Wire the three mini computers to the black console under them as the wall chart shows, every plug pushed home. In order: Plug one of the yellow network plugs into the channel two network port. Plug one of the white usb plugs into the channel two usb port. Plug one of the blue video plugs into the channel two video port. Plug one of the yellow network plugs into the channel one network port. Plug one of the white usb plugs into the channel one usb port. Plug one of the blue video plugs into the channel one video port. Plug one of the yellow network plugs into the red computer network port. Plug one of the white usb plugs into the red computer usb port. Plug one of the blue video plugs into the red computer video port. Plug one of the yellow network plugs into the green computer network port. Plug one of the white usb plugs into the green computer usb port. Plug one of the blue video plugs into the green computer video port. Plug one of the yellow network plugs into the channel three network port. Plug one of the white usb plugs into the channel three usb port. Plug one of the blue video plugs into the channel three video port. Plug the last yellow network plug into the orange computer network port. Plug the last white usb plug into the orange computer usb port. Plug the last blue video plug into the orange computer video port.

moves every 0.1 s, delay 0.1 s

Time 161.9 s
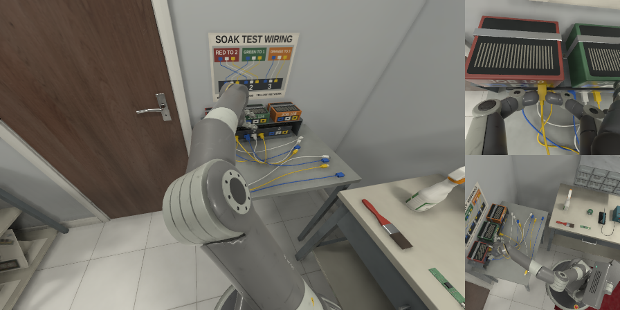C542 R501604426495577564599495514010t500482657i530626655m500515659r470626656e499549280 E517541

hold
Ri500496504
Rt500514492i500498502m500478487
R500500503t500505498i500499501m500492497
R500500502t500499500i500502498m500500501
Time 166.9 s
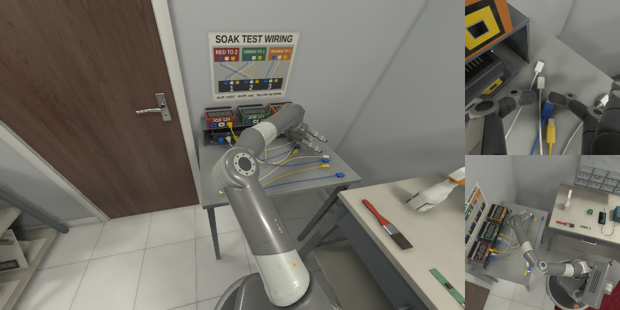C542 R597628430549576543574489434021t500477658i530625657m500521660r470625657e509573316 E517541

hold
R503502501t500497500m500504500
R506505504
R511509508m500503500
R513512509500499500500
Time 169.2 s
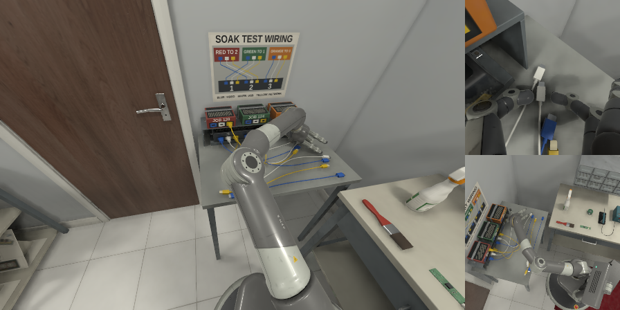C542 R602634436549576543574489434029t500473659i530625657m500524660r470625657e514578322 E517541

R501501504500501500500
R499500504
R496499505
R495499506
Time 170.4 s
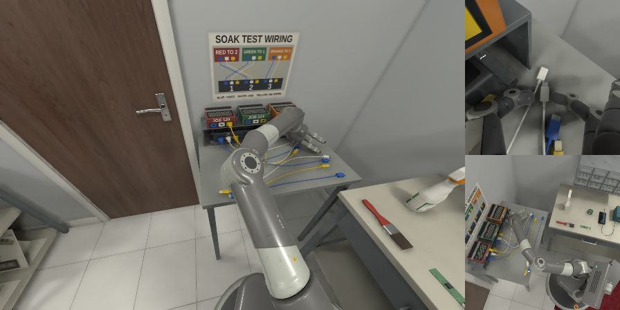C542 R601634437549576543574490434027t500474658i530625657m500524660r470625657e513579322 E517541

R499508500
R499507501
R499505501t500499500
hold
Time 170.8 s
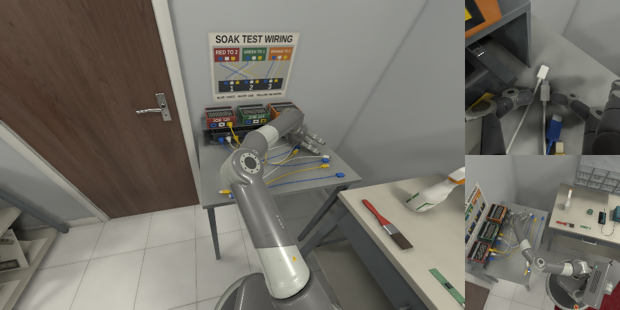C542 R601636437548576543574490434029t500472658i530625657m500524660r470625657e513579323 E517541

hold
R499501501t500500501
R499498500
R500495500
R500492500
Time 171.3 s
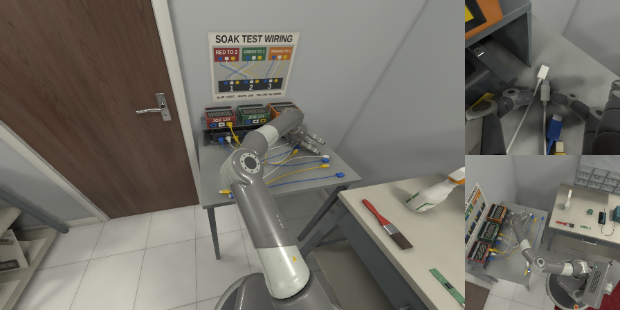C542 R601636436548576543575490434029t500472658i530625657m500524660r470625656e513579322 E517541

R502494500t500500499
R504497499500502500500
R508499498
R510499496
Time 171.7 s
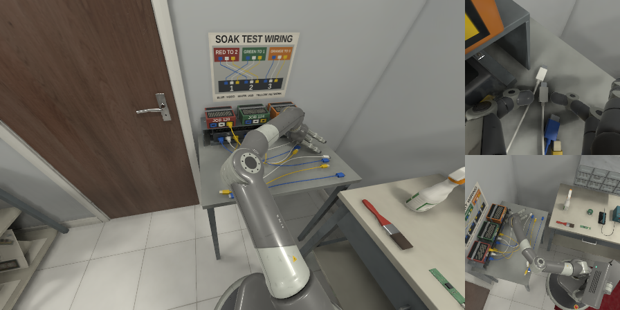C542 R602634436549576542574489433028t500473658i530625657m500524660r470625656e514579323 E517541

R510499494t500501500
R508499492
R506500493
R504500495
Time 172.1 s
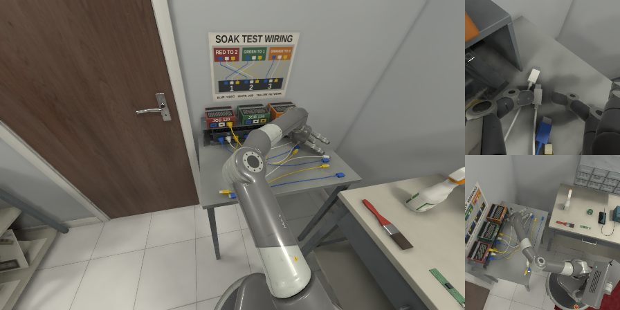C542 R605634434550576542573489433028t500473658i530625657m500524660r470625656e515578322 E517541

R500500497
R497500498
R497500498
R497500498
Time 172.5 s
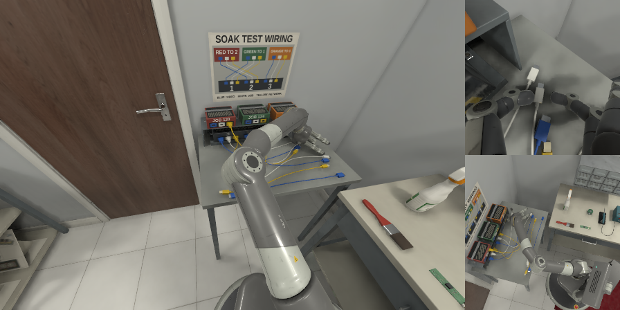C542 R605634434550576542573489433027t500474658i530625657m500524660r470625656e514578322 E517541

R499501498
R500503498
R501506499
R501507499
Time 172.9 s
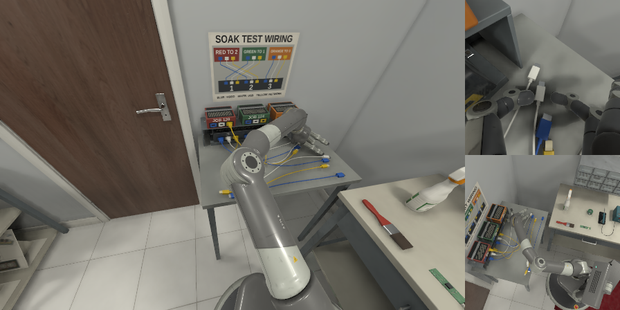C542 R604635433550576542573489433027t500474658i530625657m500524660r470625656e514578322 E517541

R501506498
R500504498
hold
hold
R501504498t500503501m500496500
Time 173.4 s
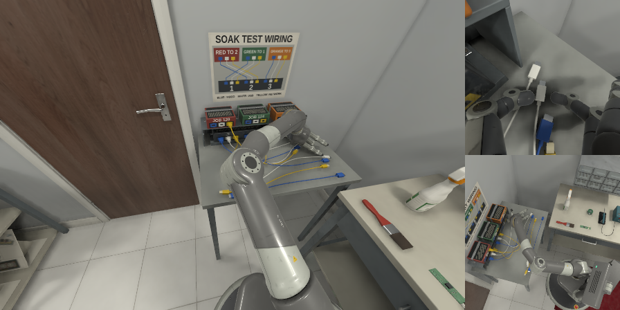C542 R604636434550576542573490433027t500474657i530625657m500524660r470625656e513578322 E517541

Rt500504501m500495500
Rm500495500
Rt500504501m500495500
Rm500495500
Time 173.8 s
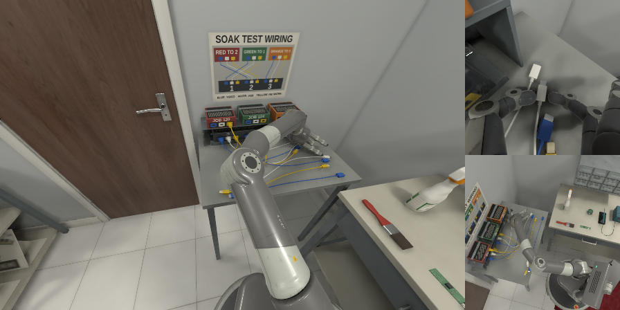C542 R604636434549576542573490433019t500477657i530625657m500519660r470625656e513578322 E517541

Rt500503500m500495500
Rt500504500m500495500
Rt500503498i500499501m500494497r500498501
Rt500510495i500496504m500483490r500495504
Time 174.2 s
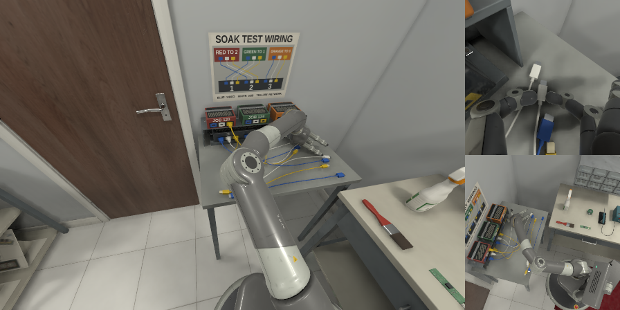C542 R604636434549576542573490433013t500479658i530625657m500515661r470625657e514578322 E517541

Rt500517490i500493506m500473481r500493506
Rt500518490i500491507m500471480r500493506
Rt500519490i500491507r500492506
Ri500494505r500492506
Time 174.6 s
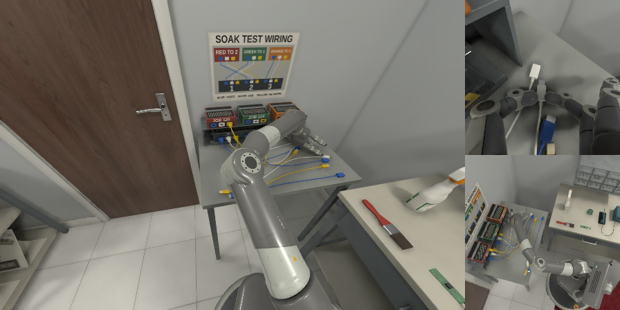C542 R604636434550576542573489433010t500480657i530614666m500514660r470622659e513579322 E517541

Ri500497502m500471480r500492506
Rt500519489r500492506
Ri500507495r500506495
Ri500511491r500511490
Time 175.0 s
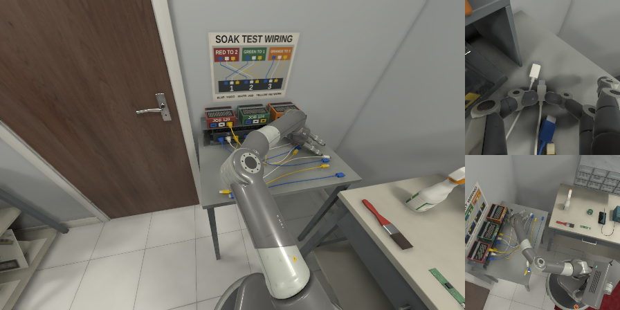C542 R604636434550576541573488433010t500481657i530609670m500514660r470620660e513579322 E517541

Ri500510492r500511490
Ri500506495m500470479r500505495
Ri500507495r500498501
Rr500496504
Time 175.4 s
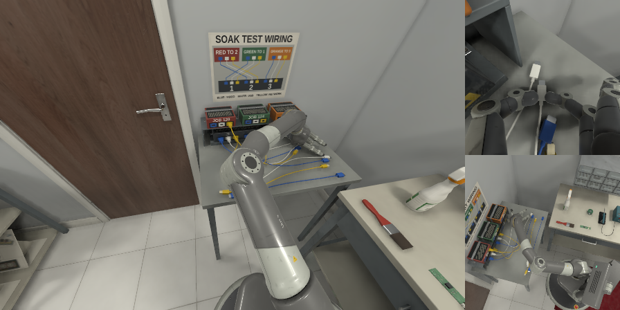C542 R604636434550576542573489433010t500481657i530617664m500514660r470630651e513578322 E517541

Ri500507494r500497503
hold
Ri500504496r500496504
Rr500495504
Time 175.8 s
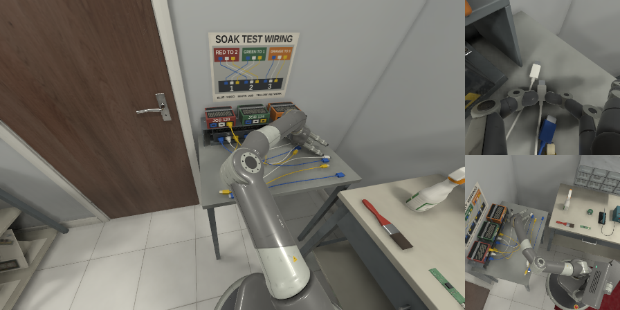C542 R604636434550576542573489433010t500481657i530625657m500514660r470627654e513578322 E517541

Rr500498501
Rr500501499
Rr500504497
R501503499r500503498
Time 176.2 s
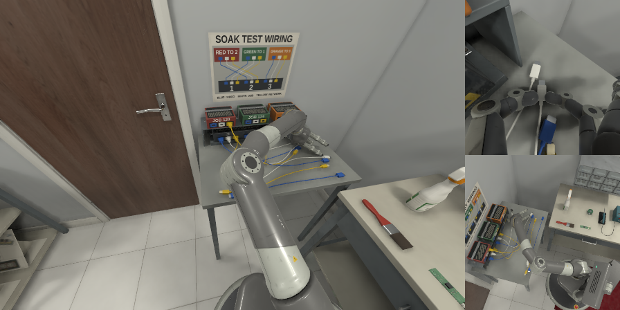C542 R604636434550576542573489433010t500481657i530626656m500514660r470625656e513578322 E517541

R501501499
R500498498
R499489496500498500500
R496480493500496500500
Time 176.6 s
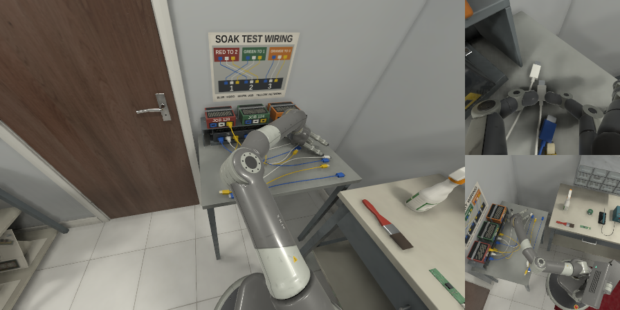C542 R604635433549576542573489433010t500481657i530626655m500514660r470627654e513578321 E517541

R492472487501494500500
R487469482500492501500e490484484
R482468476500490501500e488480478
R478472472500490501500
